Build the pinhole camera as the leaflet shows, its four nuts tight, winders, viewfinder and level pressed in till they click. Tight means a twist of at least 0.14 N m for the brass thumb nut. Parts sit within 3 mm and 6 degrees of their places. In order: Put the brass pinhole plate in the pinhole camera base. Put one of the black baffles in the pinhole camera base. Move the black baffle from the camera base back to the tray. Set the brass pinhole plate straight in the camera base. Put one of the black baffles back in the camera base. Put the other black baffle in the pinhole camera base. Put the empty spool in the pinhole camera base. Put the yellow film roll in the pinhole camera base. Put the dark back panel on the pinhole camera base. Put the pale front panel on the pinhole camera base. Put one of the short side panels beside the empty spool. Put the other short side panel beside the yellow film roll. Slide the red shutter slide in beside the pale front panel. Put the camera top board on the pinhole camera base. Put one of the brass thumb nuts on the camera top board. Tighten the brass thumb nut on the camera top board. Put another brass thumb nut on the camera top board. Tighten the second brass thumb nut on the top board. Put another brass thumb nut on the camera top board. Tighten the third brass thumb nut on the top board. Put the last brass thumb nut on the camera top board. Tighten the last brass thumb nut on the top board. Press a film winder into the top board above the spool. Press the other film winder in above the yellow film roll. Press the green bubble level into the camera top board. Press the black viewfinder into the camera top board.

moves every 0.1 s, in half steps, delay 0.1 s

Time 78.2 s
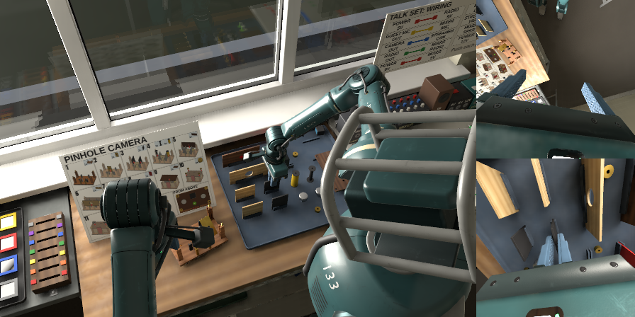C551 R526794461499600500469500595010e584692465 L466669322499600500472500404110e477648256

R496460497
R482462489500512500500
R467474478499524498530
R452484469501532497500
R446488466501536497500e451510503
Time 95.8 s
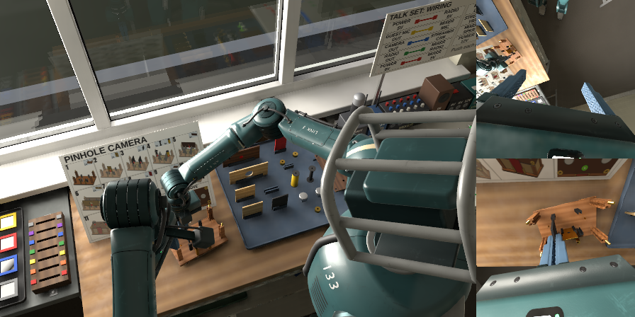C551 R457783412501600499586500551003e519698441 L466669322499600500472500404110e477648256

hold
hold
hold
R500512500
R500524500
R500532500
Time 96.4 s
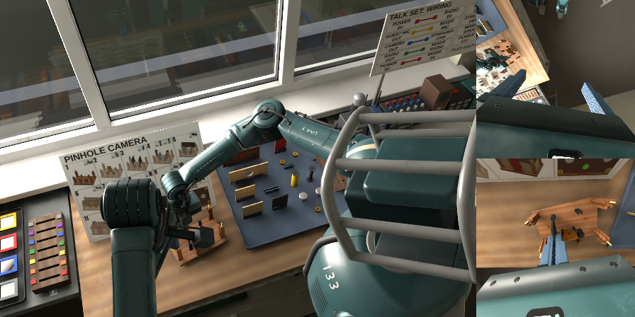C551 R457786412501600499586500550003e519700440 L466669322499600500472500404110e477648256

R500532500
R500526500
R500516500500500500514
R500508500500500500507
hold
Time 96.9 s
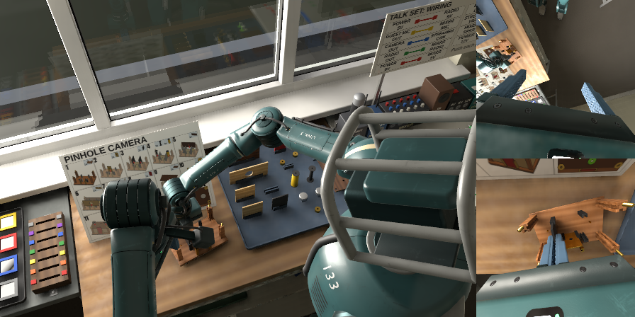C551 R457792412501600499586500551006e518703438 L466669322499600500472500404110e477648256

hold
hold
R500500500
hold
hold
R500480500e498482505
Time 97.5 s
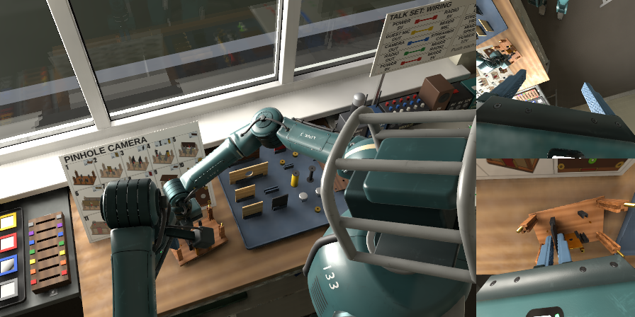C551 R457792412501600499586500551010e518703438 L466669322499600500472500404110e477648256

R504462503500498500500
R519458509500490500500
R538468515499480498514
R554476526500472500500
R565484529500466500500
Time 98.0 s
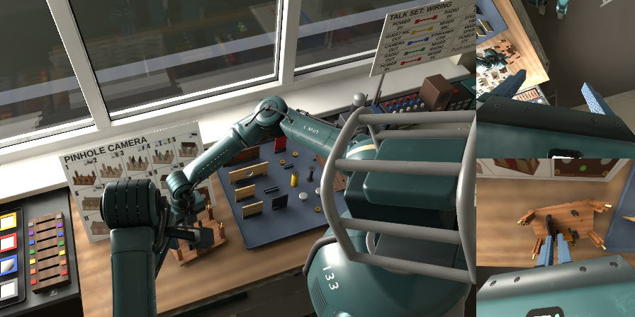C551 R461785414501600499582500557014e522697443 L466669322499600500472500404110e477648256

R568488532500464500500
R568492532502464499500
R568494532502464499500
R569494530499464498500
R570496531499462498500
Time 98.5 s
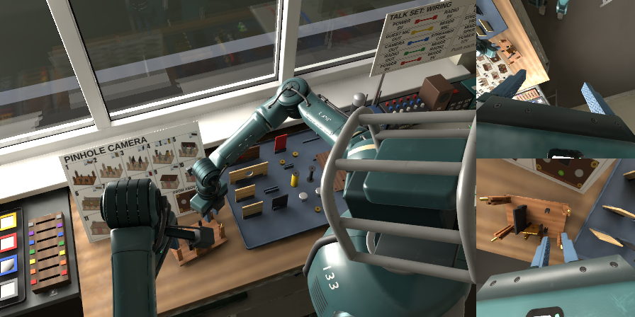C551 R479781422500600500560500580024e537693455 L466669322499600500472500404110e477648256

R568498532500464500500
R567498530500464500500
R567498530502464499500
R568500532502464499500
R570500531500464500500
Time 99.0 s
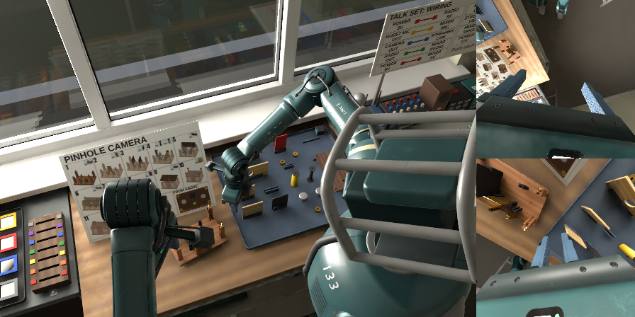C551 R500780431500600500526500597024e559690464 L466669322499600500472500404110e477648256

R570502531499464498500
R568502532500464500500
R568504532500462500500
R570508531500462500500
R567510530502464499500
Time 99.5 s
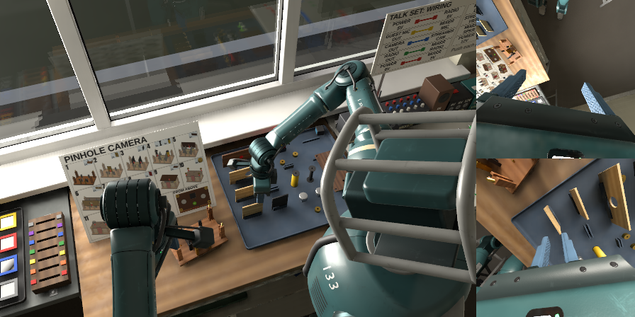C551 R516781438500600500495500600024e575689465 L466669322499600500472500404110e477648256

R562512528502468499500
R548516522499474498500
R534518515499482498500
R515512508
hold
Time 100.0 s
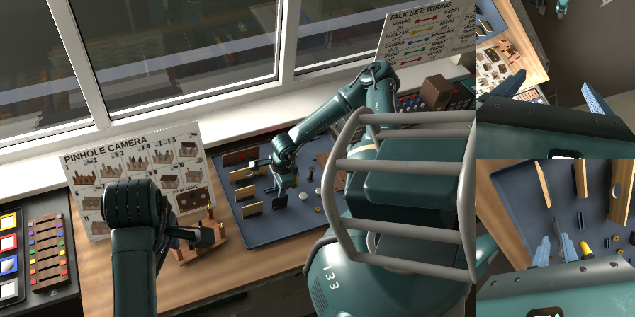C551 R531784444500600500469500595024e590688464 L466669322499600500472500404110e477648256

R500500500
hold
R500502500
R500514500
R499526498
R499532498
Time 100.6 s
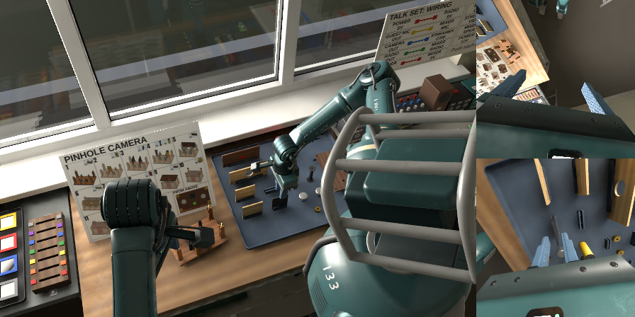C551 R531787445500600500468500595024e589688464 L466669322499600500472500404110e477648256

R500530500
R500528500
R500524500
R500516500
hold
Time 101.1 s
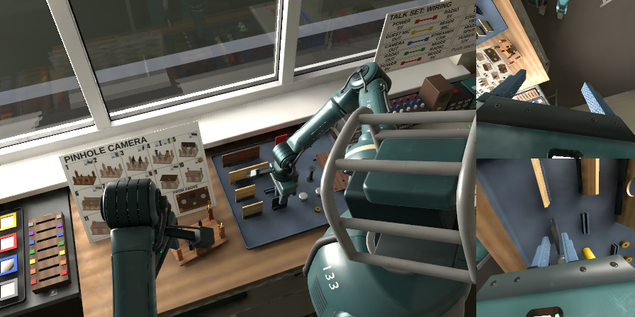C551 R531794445500600500468500595024e584690465 L466669322499600500472500404110e477648256

R500500500
R502500499500500500476
R500500500
hold
hold
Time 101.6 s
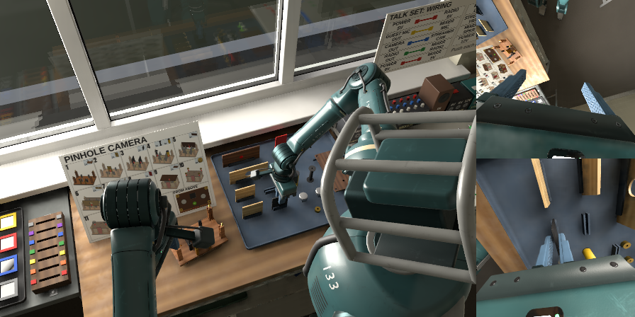C551 R531795445500600500468500595004e583690465 L466669322499600500472500404110e477648256

hold
hold
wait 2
R500478500
R496456502500502500500
R478444506500512500500
